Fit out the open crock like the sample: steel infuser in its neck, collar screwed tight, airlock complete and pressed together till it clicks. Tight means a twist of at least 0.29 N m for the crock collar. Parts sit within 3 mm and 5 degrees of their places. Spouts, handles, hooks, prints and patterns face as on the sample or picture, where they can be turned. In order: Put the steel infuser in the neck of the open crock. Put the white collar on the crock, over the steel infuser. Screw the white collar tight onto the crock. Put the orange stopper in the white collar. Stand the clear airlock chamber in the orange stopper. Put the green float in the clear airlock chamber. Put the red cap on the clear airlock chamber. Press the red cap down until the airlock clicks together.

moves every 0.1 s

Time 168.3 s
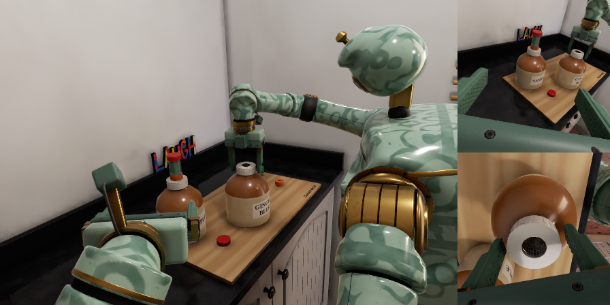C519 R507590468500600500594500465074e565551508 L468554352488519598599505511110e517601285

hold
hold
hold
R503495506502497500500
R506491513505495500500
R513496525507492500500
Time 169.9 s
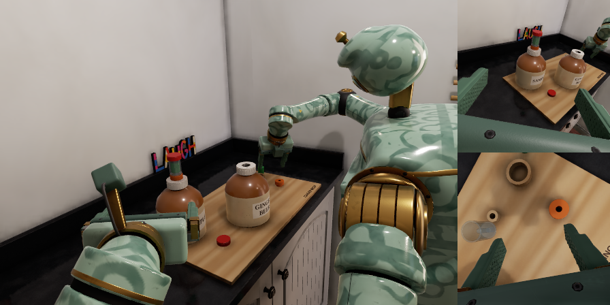C519 R533605513490591540599504516074e604552524 L468554352488519598599505511110e517601285

R522525531510488500500
R516522522508491500500
R510518512506495500500
R504510505503497500500
hold
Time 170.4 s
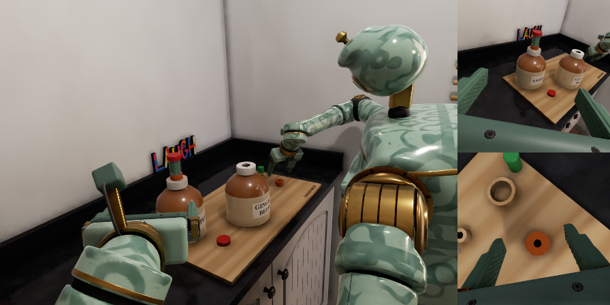C519 R542618525482585550594500533074e617558525 L468554352488519598599505511110e517601285

R500500500
hold
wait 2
R500508500500500500486
R501517500
R501521500
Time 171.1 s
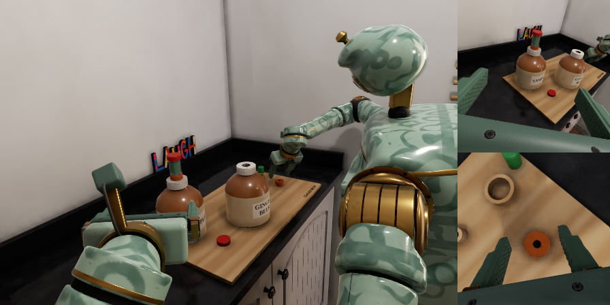C519 R542621525482585550594500533060e616559525 L468554352488519598599505511110e517601285

R500519500
R500512499
hold
hold
R501499500
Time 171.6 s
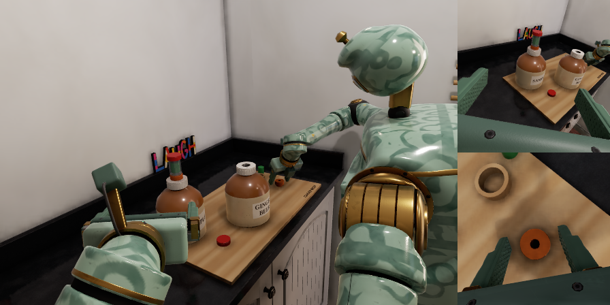C519 R542627525482585550594500533060e615561525 L468554352488519598599505511110e517601285

R501499500500500500460
R500500500500500500460
R500500500500500500461
hold
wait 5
R500493499500499500500
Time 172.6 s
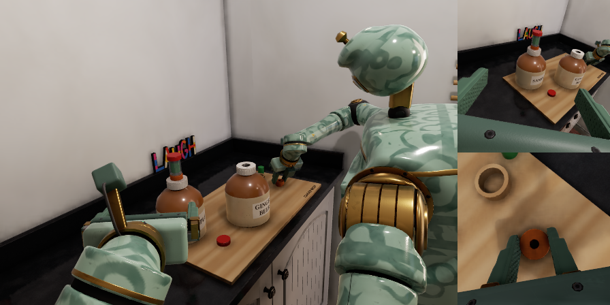C519 R542627525482585550594500534034e616561525 L468554352488519598599505511110e517601285

R499484497500496500500
R497475490500491500500
R494468482500487500500
R491464475501484500500
R489462469500482500500
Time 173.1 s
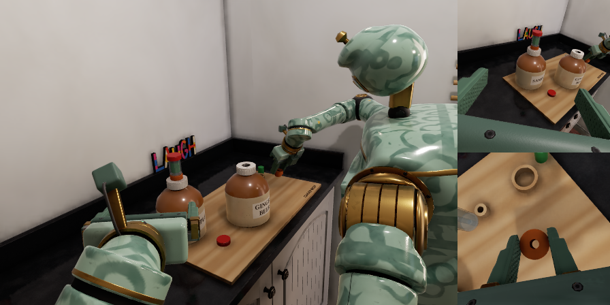C519 R538611516471584545585500553034e618557525 L468554352488519598599505511110e517601285

R488463465500481500500e492481499
R487464462500481500500e487481499
R486466461500482500500
R485468460500482499500
R483469458500482499500
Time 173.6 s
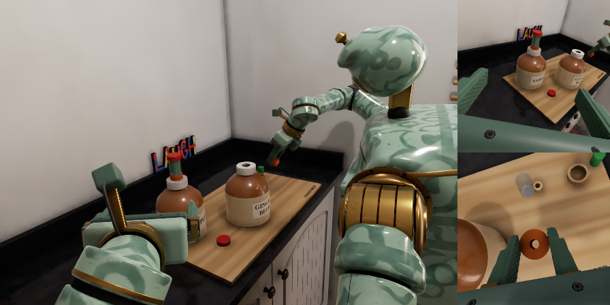C519 R531592495458584533561499579034e610547524 L468554352488519598599505511110e517601285

R482470456500481500500
R481473457499481500500
R480476458499482500500
R477480460499482500500
R477484463499482500500e473488490
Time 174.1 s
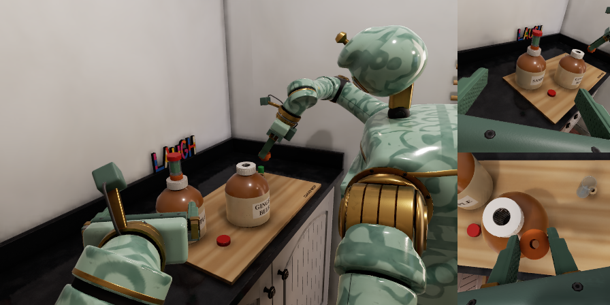C519 R519578472450585517530499595034e593538520 L468554352488519598599505511110e517601285

R480491475499486500500
R484496487500490501500
R491499495
R497500499
hold
hold
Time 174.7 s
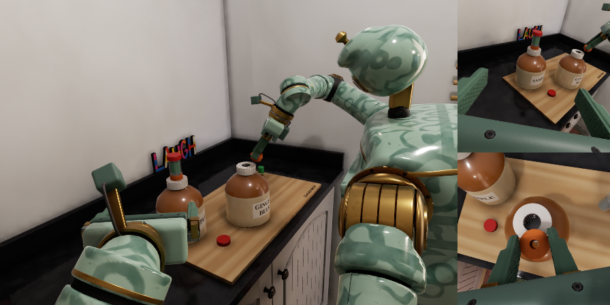C519 R514577467447584510519500598034e587537517 L468554352488519598599505511110e517601285

R496501501499500496500
R490502502498500491500
R485503502497500488500
R484504502497500487500
R487506501498500488500
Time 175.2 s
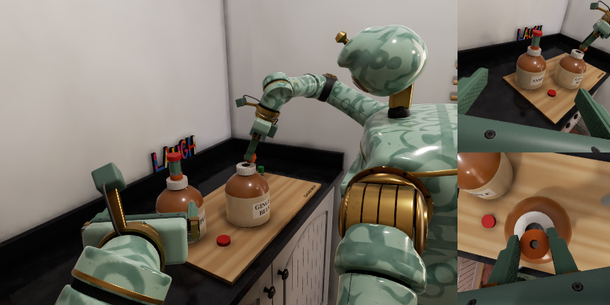C519 R508578468462592507519500598034e580536514 L468554352488519598599505511110e517601285

R490507501499500491500
R493505501499500495500
R495504502500500499500
R498503501501500507500
R501501500503500514500
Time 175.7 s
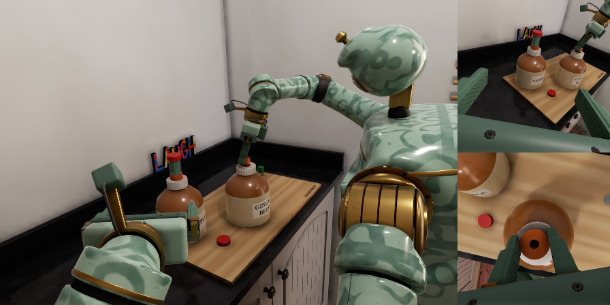C519 R504581468467594507519500598034e576536512 L468554352488519598599505511110e517601285

R502502500503500517500
R502502500503500516500
R502502500502500510500
R501503499
hold
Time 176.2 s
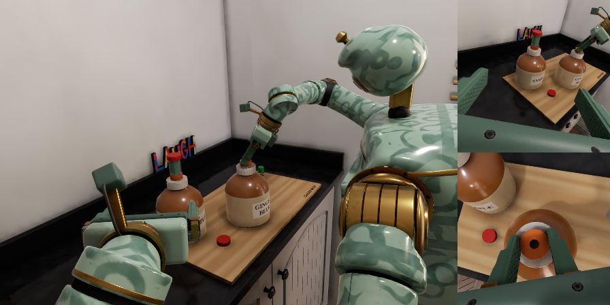C519 R505582468447584510519500598034e582540516 L468554352488519598599505511110e517601285

R501501500
hold
hold
R500501500500500499526
hold
hold
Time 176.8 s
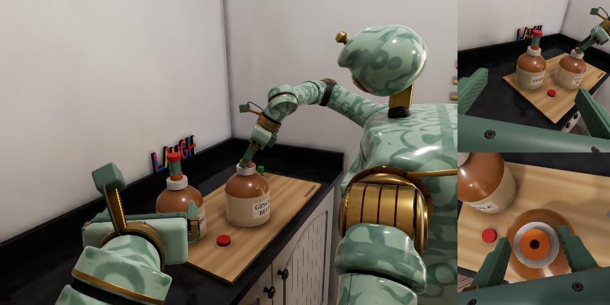C519 R505583468448585510519500598060e582540516 L468554352488519598599505511110e517601285

hold
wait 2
R500491503500501500500
R498483509500503501500
R496483522500505501500
R494489535500506500500
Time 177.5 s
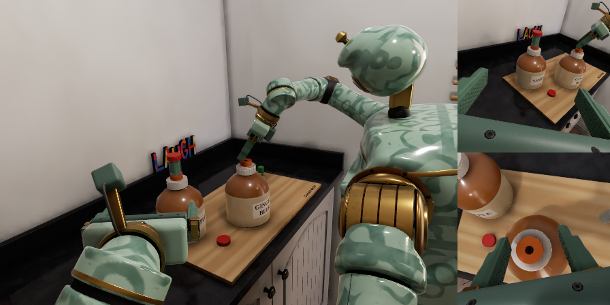C519 R504577473447584513523500597060e584538517 L468554352488519598599505511110e517601285

R495501544500507501500
R497511548500507501500
R499519547500506501500
R501524545501506501500
R503528542501505501500
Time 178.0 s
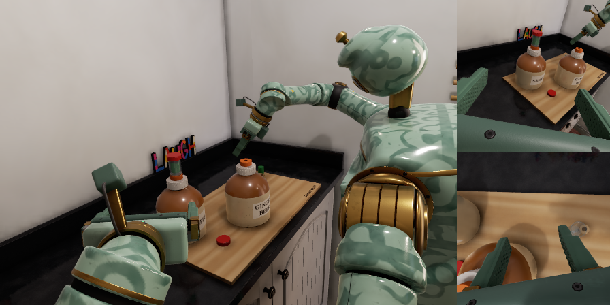C519 R503584498449584519535500594060e594545522 L468554352488519598599505511110e517601285

R504530539500505501500
R504532537500505501500
R504533532500505501500
R503528523501504501500
R503520512501503500500
